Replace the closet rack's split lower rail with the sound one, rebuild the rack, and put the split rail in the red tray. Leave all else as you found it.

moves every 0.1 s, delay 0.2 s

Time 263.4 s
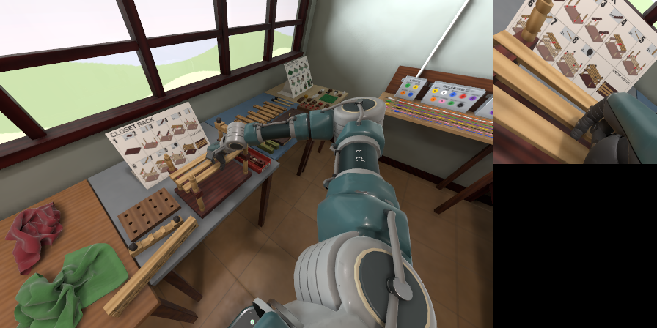C544 R464625375497600504425495566019t515523624i516570625m507545563r490542556l478542551e559552332

R492472495m500499507r500499504l500499503e498491500
R484474491m500498507r500497505l501498506e491489503
R473475485i499500500m499500506r500499506l500500504e483487506
R464475480m499500504l500500502e476485508
R458475475m500500502r500501503l500500502
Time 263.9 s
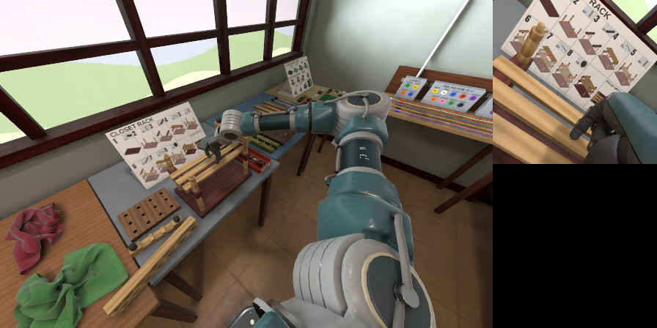C544 R459613373497600504425495566019t515523624i516570626m507543570r490540561l478540555e558548332

R455479471m500500502r500500502
R455487468r500500502
R456496464l501500501e458489507
R459506462l501500501
R462515461500501500500
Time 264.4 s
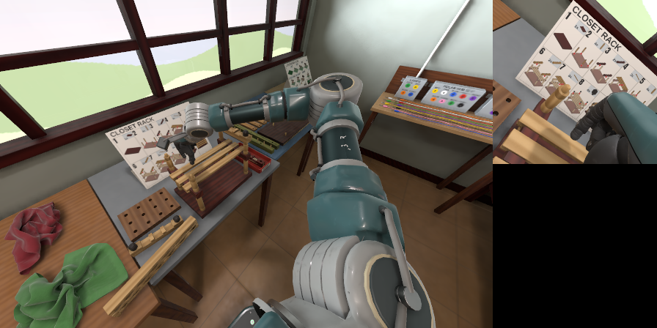C544 R438603360497600504425495566019t515523624i515571626m506543573r490540565l478540558e542541337

R468526461499502500500l500499501
R473533462499503499500
R477537462498504499500e460514501
R479539462498505499500e459516499
R481541463499505499500e459521497
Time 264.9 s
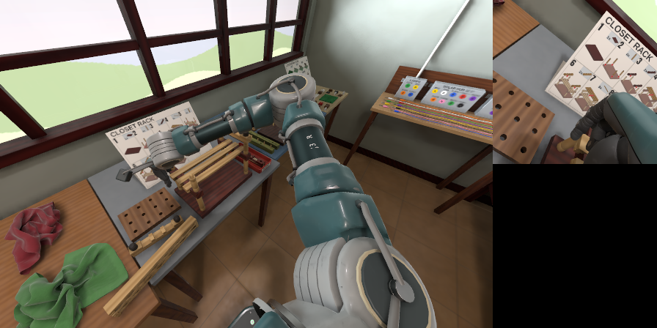C544 R421615341498600503427496568019t515523624i515571626m506543573r490540566l478539559e521542339

R482542464499505499500e460525495
R482541465499505499500e462526493
R483540465499504500500e463528491
R486539470499502500500
R490536478
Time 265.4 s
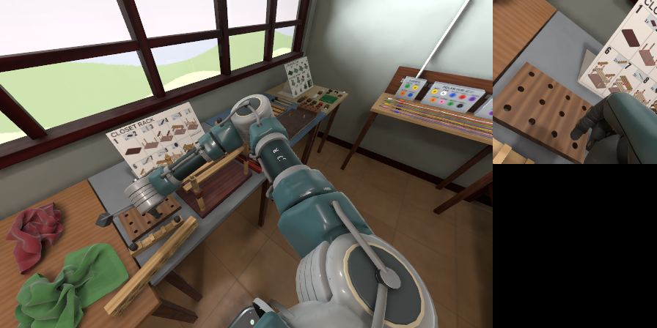C544 R412636323500600501433499575019t515523624i515571626m506543573r490540566l478539559e500553337

R495530488
R498523494
R500514498e495508497
R500506499
hold
